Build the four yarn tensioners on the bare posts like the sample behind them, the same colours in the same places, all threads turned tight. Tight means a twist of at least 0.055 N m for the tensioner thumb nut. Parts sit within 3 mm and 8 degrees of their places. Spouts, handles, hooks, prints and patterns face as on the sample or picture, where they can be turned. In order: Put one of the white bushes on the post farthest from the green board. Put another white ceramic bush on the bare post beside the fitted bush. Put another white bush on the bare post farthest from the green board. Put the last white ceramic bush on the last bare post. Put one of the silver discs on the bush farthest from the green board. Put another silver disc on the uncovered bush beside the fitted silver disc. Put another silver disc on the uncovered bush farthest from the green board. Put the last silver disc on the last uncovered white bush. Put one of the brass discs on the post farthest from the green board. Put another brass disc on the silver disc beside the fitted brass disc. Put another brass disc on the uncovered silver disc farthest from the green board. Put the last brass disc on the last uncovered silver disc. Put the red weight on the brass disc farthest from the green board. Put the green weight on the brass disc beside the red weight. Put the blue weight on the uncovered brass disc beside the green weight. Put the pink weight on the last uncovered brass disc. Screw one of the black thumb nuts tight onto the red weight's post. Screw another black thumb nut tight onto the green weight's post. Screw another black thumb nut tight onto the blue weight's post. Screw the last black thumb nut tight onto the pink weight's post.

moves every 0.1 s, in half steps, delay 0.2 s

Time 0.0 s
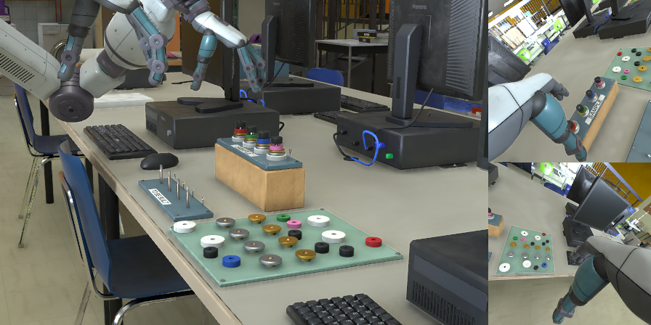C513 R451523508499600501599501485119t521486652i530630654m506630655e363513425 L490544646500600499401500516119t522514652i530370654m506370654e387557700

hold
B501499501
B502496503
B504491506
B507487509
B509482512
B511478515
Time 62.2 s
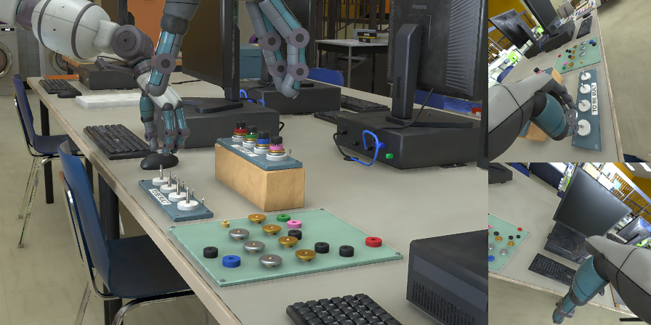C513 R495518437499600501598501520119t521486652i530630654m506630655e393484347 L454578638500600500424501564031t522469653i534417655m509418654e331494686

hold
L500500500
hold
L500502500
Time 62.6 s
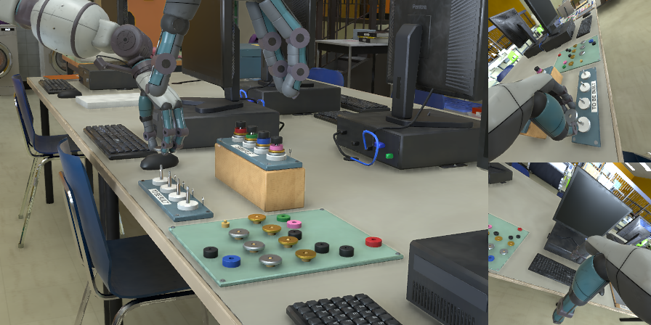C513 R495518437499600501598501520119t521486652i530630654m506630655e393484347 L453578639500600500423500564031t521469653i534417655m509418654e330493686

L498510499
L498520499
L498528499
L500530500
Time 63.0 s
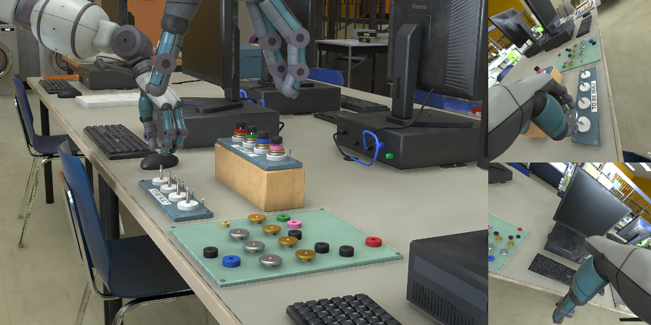C513 R495518437499600501598501520119t521486652i530630654m506630655e393484347 L453579639500600500423500564031t521469653i534418655m509418654e330493686

L500526500
L500520500
L500516500
L500518500
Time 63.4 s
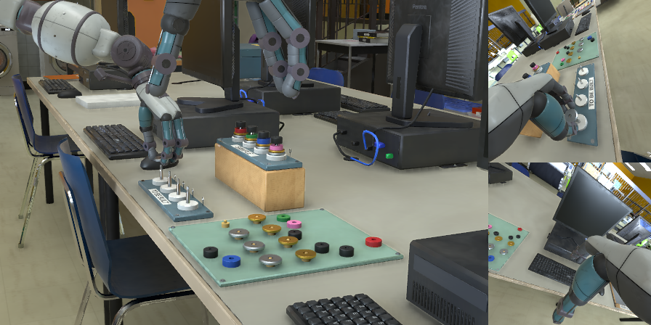C513 R495518437499600501598501520119t521486652i530630654m506630655e393484347 L453585639500600500423500564031t521469653i534418655m509418654e331496686

L500520500
L500522500
L500524500
L500528500
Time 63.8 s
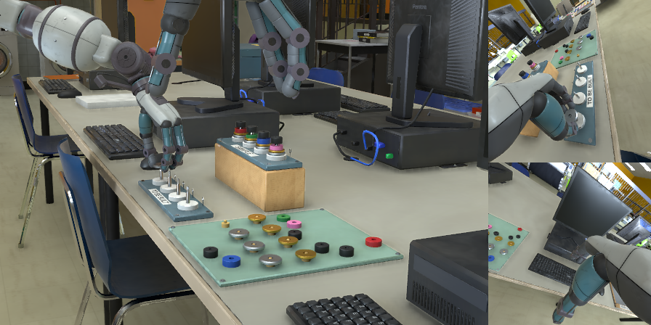C513 R495518437499600501598501520119t521486652i530630654m506630655e393484347 L453588639500600500423500564031t521469653i534418655m509418654e332497686

L500526500t501493499
L500520500
L499510502
hold
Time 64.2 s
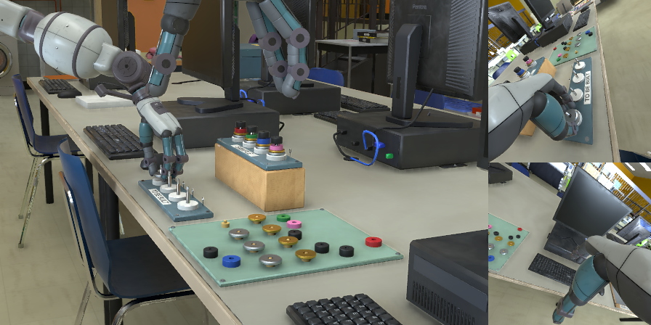C513 R495518437499600501598501520119t521486652i530630654m506630655e393484347 L453594639500600500423500564031t521469653i534418655m509418654e333499685

hold
hold
Lt501497499i500502499m500502499
Lt501500500i500501500m500501500
L500498500t500501500i500499500m500499500
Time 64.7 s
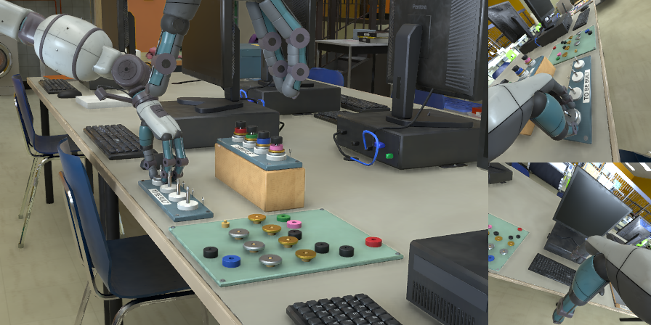C513 R495518437499600501598501520119t521486652i530630654m506630655e393484347 L453595639500600500423500564031t522469653i534417655m509417654e333499685

L500496500
L500486500t499501500i500499500m500498500
L500476500i500498500
L500458500t500504500i500494500m500495500
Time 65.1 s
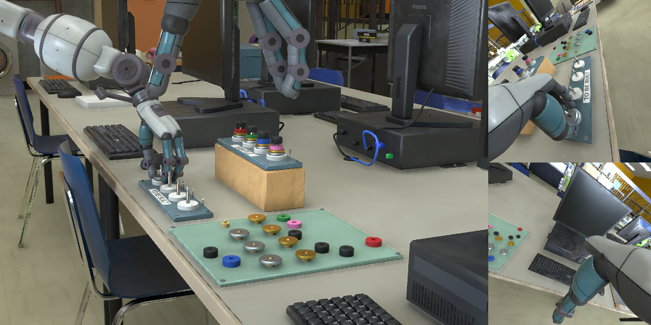C513 R495518437499600501598501520119t521486652i530630654m506630655e393484347 L453594639500600500423500564034t522470653i534416655m509416654e333499685

L500442496t500503500i500495500
L511430479
L521430457e515494501
L536456431i499500500e538516500
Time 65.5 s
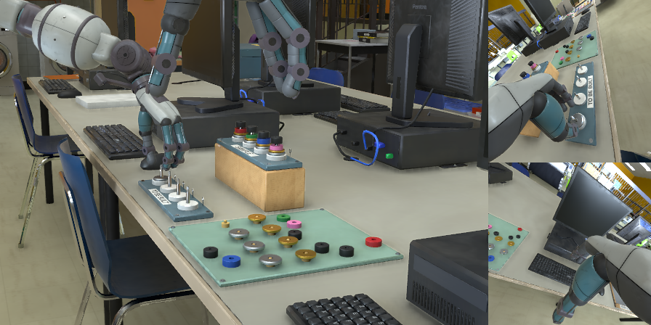C513 R495518437499600501598501520119t521486652i530630654m506630655e393484347 L454583637500600500423500564042t521473653i534411655m509411655e331496686

L545482413e560532499
L548504403
L550504404
L548506403
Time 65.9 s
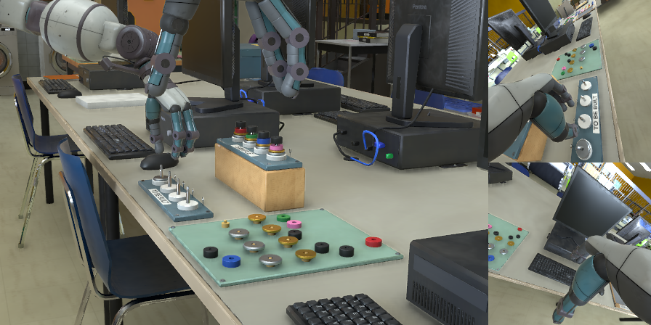C513 R495518437499600501598501520119t521486652i530630654m506630655e393483347 L461577623500600500423500564042t521473653i533411655m509411655e339499686

L548504403
L549504402501498498500
L551504402e587544474
L550504404e587540470
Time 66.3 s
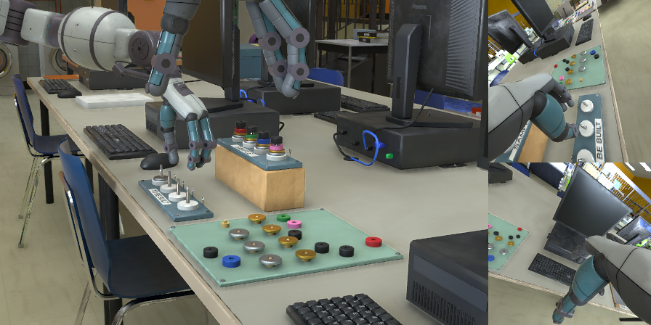C513 R495518437499600500598501520119t521486652i530630654m506630655e393484347 L471578603499600500423499564042t521473653i533411655m509411655e355509683

L550504404e588542464
L548506403498498499500e587544458
L548506403e587540454
L548504403
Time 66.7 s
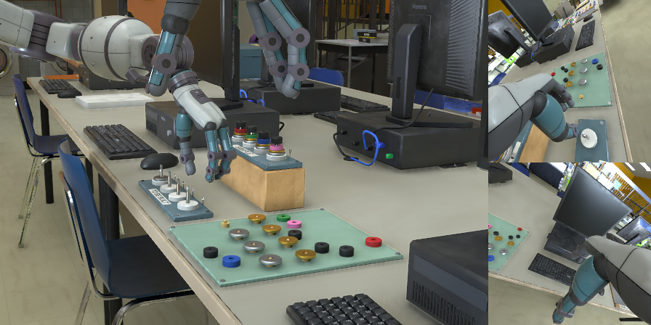C513 R495518437499600500598501520119t521486652i530630654m506630655e393483347 L481579582500600500423499564042t521473653i533411655m509411655e374519676

L548506403
L547512405
L544520410501498498500
L538530427e558530447
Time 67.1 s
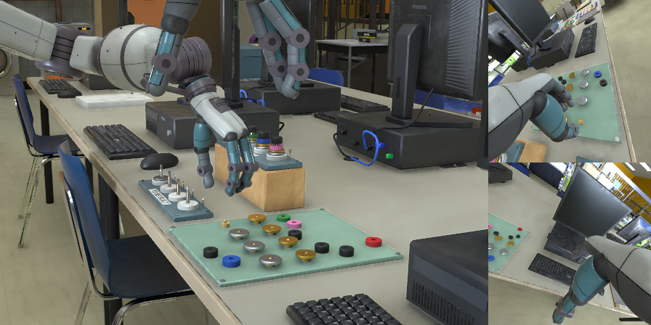C513 R495518437499600500598501520119t521486652i530630654m506630655e393483347 L492580562499600500422500563042t521473653i533411655m509411655e393527666

L526538448e537524461
L515536472
L504530489
L501520498
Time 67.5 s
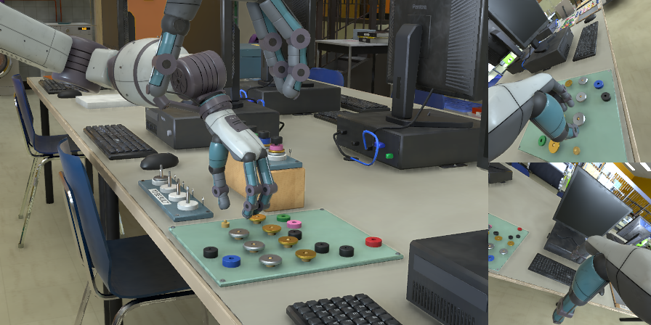C513 R495518437499600501598501520119t521486652i530630654m506630655e393483347 L499587548499600500422499562042t521473653i533411655m509411655e406534654

L500510500
hold
hold
hold
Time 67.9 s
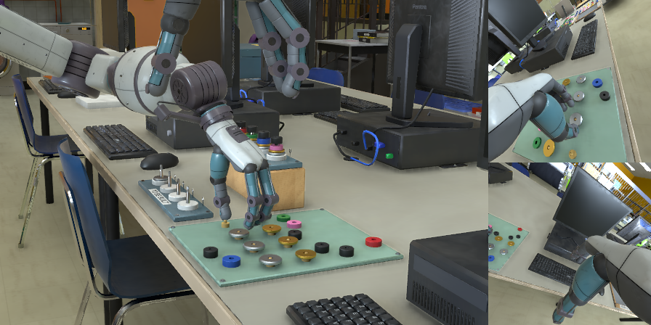C513 R495518437499600501598501520119t521486652i530630654m506630655e393483347 L499590547500600500422500562042t521473653i533411655m509411655e406536653

hold
L501514503
L501526503
L499532502
L499528502
L500522500
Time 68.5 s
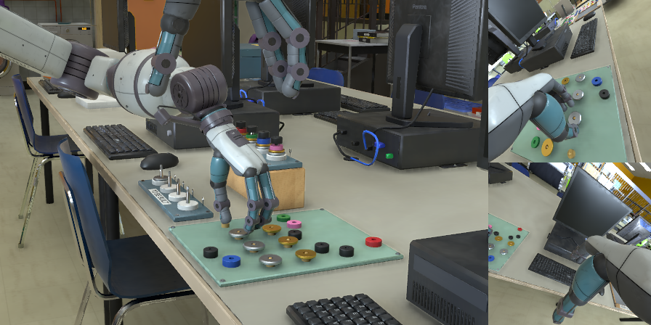C513 R495518437499600501598501520119t521486652i530630654m506630655e393483347 L499593547500600500422500562042t521473653i533411655m509411655e405537652

L500512500
L500504500
Lt500499500
hold
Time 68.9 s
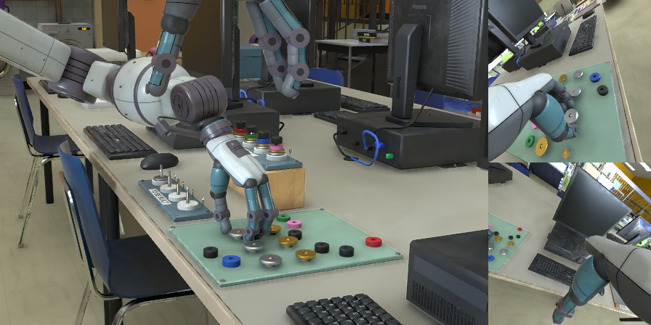C513 R495518437499600501598501520119t521486652i530630654m506630655e393483347 L499597547500600500422500562042t521473653i533411655m509411655e404539652

Li501500500
Lt500497500i501502500m500502500
Lt500494500i500506500m500505500
hold
Lt500494500i500506500m500505500
Lt500494500i500506500m500505500
Lt500499500i500501500m500505500
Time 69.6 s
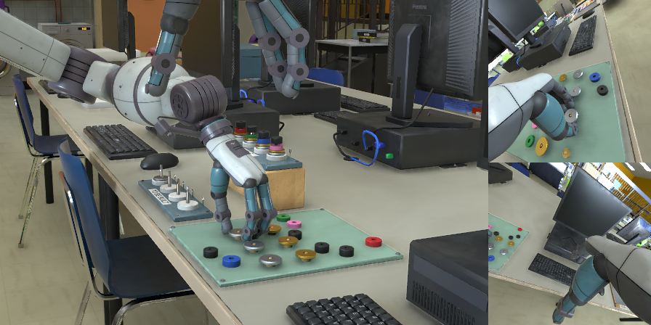C513 R495518437499600501598501520119t521486652i530630654m506630655e393483347 L499597548500600500422500562034t521470654i534416655m509416655e404539652

Lt500497499i500502499m500501500
Lt500493498i499504499m500501499
Lt501491498i499505499m500502499
hold
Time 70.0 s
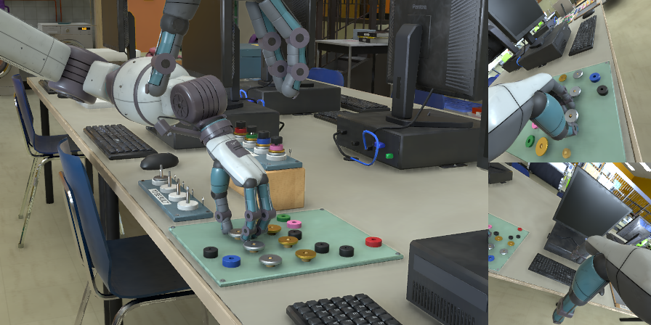C513 R495518437499600501598501520119t521486652i530630654m506630655e393483347 L499597547500600500422500562032t521470654i534417655m509418655e405539652

L500500500
L500496500
L500490500
L502482501
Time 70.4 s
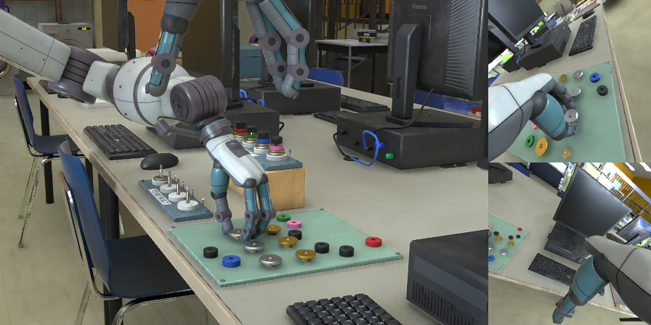C513 R495518437499600501598501520119t521486652i530630654m506630655e393483347 L499597547500600500422500562031t521469653i534418655m509418655e404539652

L500478500
L500484500
hold
hold
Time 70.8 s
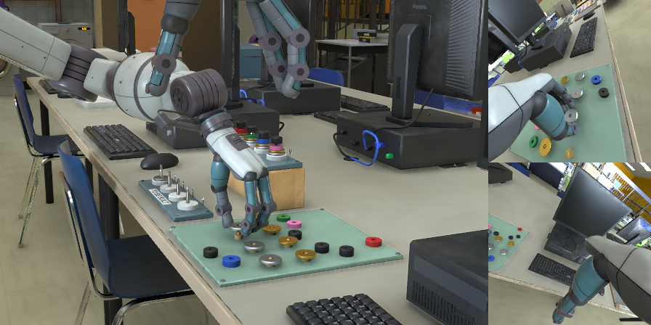C513 R495518437499600501598501520119t521486652i530630654m506630655e393483347 L499593547500600500422500562031t521469653i534418655m509418655e405538652

hold
L500488500
L499472502e505482507
L494452511e503472515
L488444523e491468525
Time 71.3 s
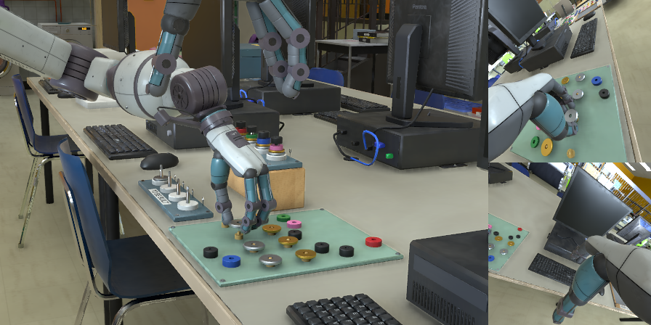C513 R495518437499600501598501520119t521486652i530630654m506630655e393483347 L499591548500600500422500562031t521469653i534418655m509418655e405537653

L474448552e465466543
L457460579e438462560
L447478597e418462567
L447490601499502502500
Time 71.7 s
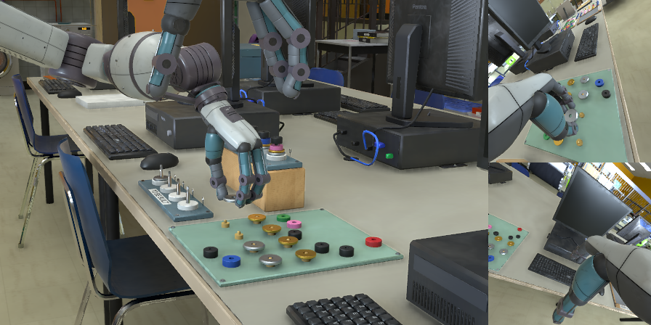C513 R495518437499600501598501520119t521486652i530630654m506630655e393483347 L495581555501600500422500562031t521469653i534418655m509418655e402531658

L447498601
L447498601
L447498601
L447496601500502500500e406450542
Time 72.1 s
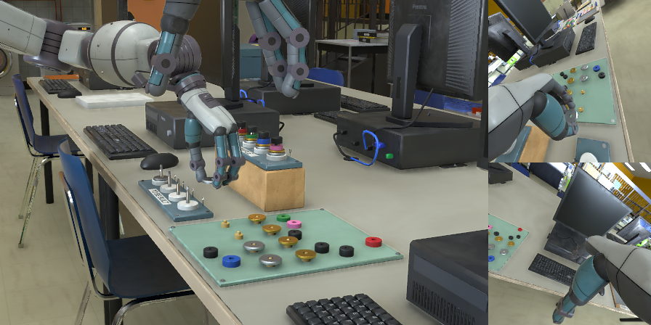C513 R495518437499600501598501520119t521486652i530630654m506630655e393483347 L484579576500600500422500563031t521469653i534418655m509418655e384524671

L445498600e406446538
L447498601
L447500601
L448498599501502503500
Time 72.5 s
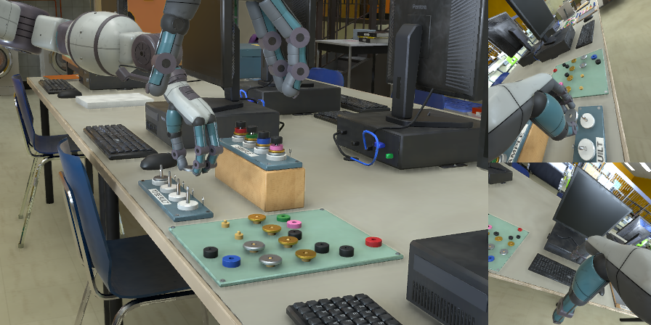C513 R495518437499600501598501520119t521486652i530630654m506630655e393483347 L473578597501600500423501564031t521469653i534418655m509418655e364514680

L456498585
L465496568
L474498547
L483500532
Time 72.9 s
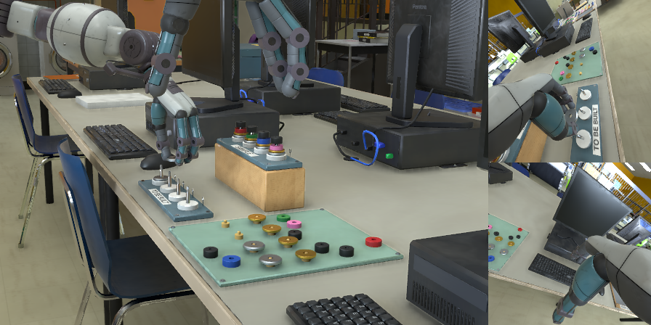C513 R495518437499600501598501520119t521486652i530630654m506630655e393483347 L462578618500600500423500564031t521469653i534418655m509418655e343502685

L492500519
L497500510
L498500504
hold
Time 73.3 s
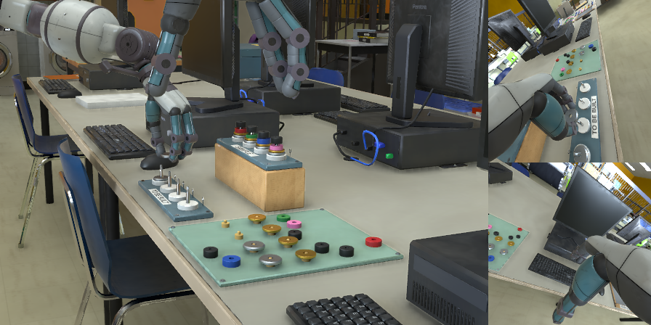C513 R495518437499600501598501520119t521486652i530630654m506630655e393483347 L460578623500600500423500564031t521469653i534418655m509418655e339500685

hold
hold
L500510500m500503498
L500522500
L500530500
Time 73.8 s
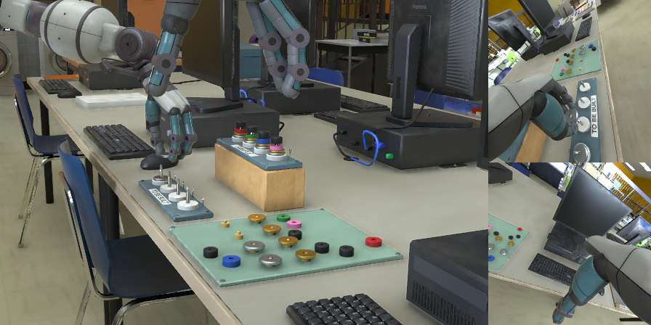C513 R495518437499600501598501520119t521486652i530630654m506630655e393483347 L459578623500600500423500564031t521469653i534418655m509418655e339500685

L500530500
L500524500
L500518500
L500516500
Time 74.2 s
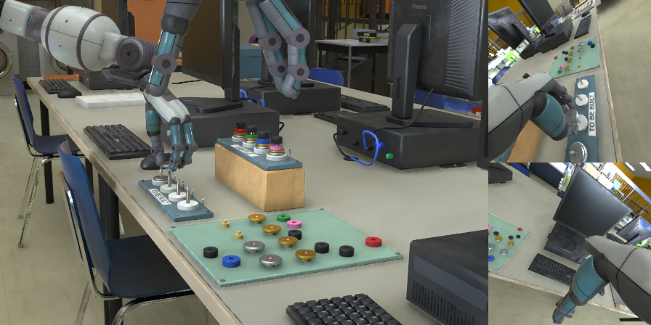C513 R495518437499600501598501520119t521486652i530630654m506630655e393483347 L459584623500600500423500564031t521469653i534418655m509418654e340502685

L500518500
L500520500
L500522500
L500524500
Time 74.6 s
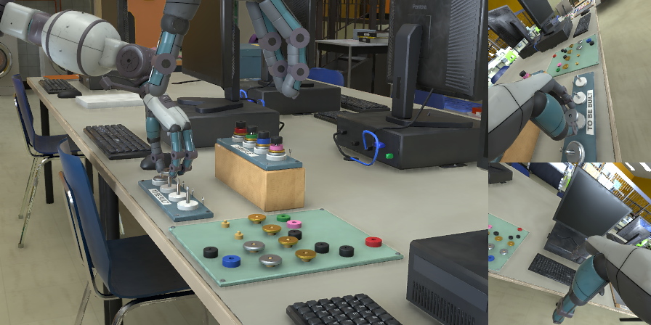C513 R495518437499600501598501520119t521486652i530630654m506630655e393483347 L459588623500600500423500564031t521469653i534418655m509418654e341503685

L501526498
L500526500
L500522500e504502500
Le506494501
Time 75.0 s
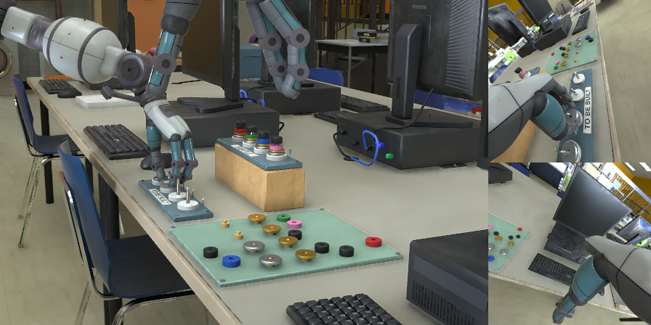C513 R495518437499600501598501520119t521486652i530630654m506630655e393483347 L460593623500600500423500564031t521469653i534418655m509418654e342505685

hold
hold
hold
Lt501494499i500504499
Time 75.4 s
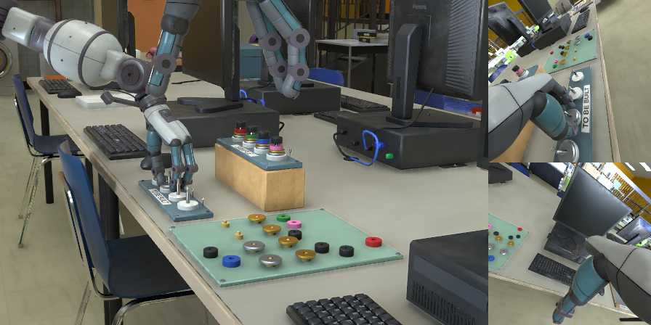C513 R495518437499600501598501520119t521486652i530630654m506630655e393483347 L460595623500600500423500564031t521469653i534418655m509418654e343505685

Lt500498500i500501500m500501500
L500498500t500501500i500499500m500499500
L499496502
L500486500t500501500i500499500m500499500
L500476500t500501500i500499500m500499500
L500458500t500503500i500497500m500497500
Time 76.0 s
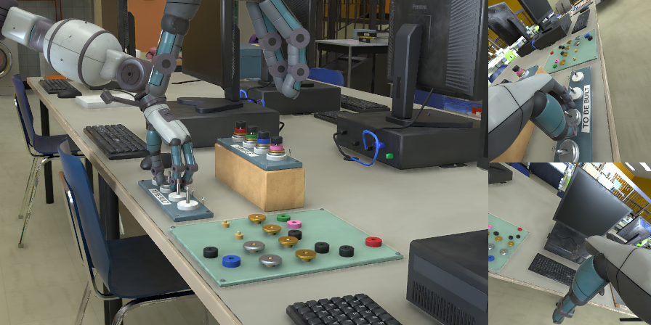C513 R495518437499600501598501520119t521486652i530630654m506630655e393483347 L460594623500600500423500564034t521470654i534416655m509417654e343505685

L502442496t500503500i500494500m500495500
L511430479
L521432457i500497500
L536456431
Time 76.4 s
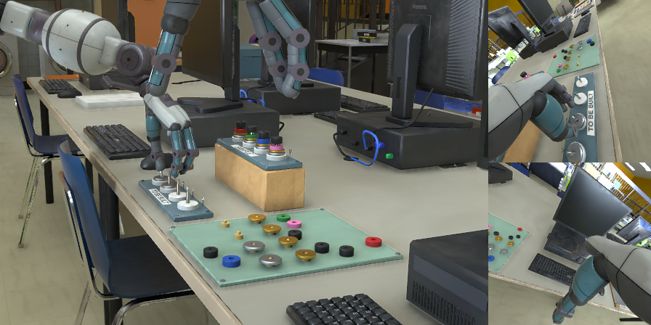C513 R495518437499600501598501520119t521486652i530630654m506630655e393483347 L460583621500600500423500564041t521473654i534411655m509412654e341502685

L545484413t501500500
L551500402
L551504402
L548506403e587544474
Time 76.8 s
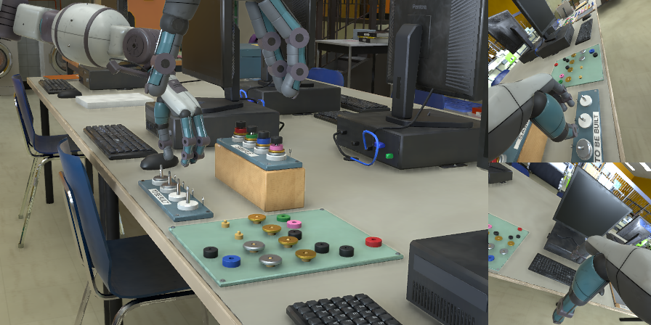C513 R495518437499600501598501520119t521486652i530630654m506630655e393484347 L469577605500600500423499564042t521473654i534411655m509412654e355509683

L548504403e589540471
L549504402499498497500e590540465
L546508402
L550504404
